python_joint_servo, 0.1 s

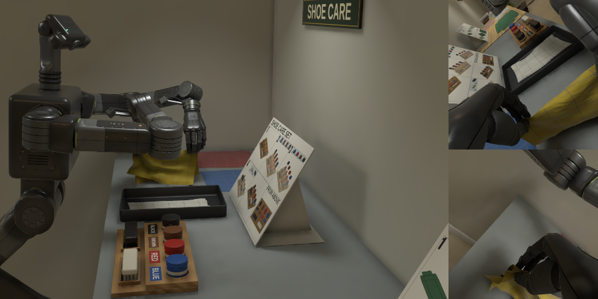R joints 89 3 -82 110 76 -62 18, 281 184 114, 0 3 -100, -2 100 3, 0, tips 15 40 125, 21 56 126, 4 54 125, -13 49 121, -27 51 110. L joints 79 53 -64 98 109 -78 -46, 464 185 121, 0 -2 -100, -2 100 -2, 0, tips 14 -46 122, 21 -58 125, 4 -59 124, -12 -53 122, -27 -55 109. Torso joints 236. Base. Camera 328 -1640 602, 14 96 -25, 99 -14 0
right.servo_j([1.558, 0.051, -1.434, 1.927, 1.320, -1.078, 0.309])
right.gripper.move(0.000)
right.move_thumb(0.015, 0.040, 0.125)
right.move_index(0.021, 0.056, 0.126)
right.move_middle(0.004, 0.054, 0.125)
right.move_ring(-0.013, 0.049, 0.121)
right.move_little(-0.027, 0.051, 0.110)
left.servo_j([1.387, 0.918, -1.113, 1.707, 1.910, -1.359, -0.807])
left.gripper.move(0.000)
left.move_thumb(0.014, -0.046, 0.122)
left.move_index(0.021, -0.058, 0.125)
left.move_middle(0.004, -0.059, 0.124)
left.move_ring(-0.012, -0.053, 0.122)
left.move_little(-0.027, -0.055, 0.109)
torso.move(0.236)
base.move(0.000, 0.000, 0.000)

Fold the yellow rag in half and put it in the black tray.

right.servo_j([1.578, 0.086, -1.404, 1.958, 1.360, -1.098, 0.304])
right.move_thumb(0.015, 0.042, 0.124)
right.move_index(0.021, 0.054, 0.125)
left.servo_j([1.420, 0.883, -1.106, 1.696, 1.909, -1.379, -0.769])
left.move_thumb(0.017, -0.053, 0.119)
left.move_index(0.021, -0.051, 0.122)
left.move_middle(0.004, -0.056, 0.123)
left.move_little(-0.027, -0.056, 0.109)
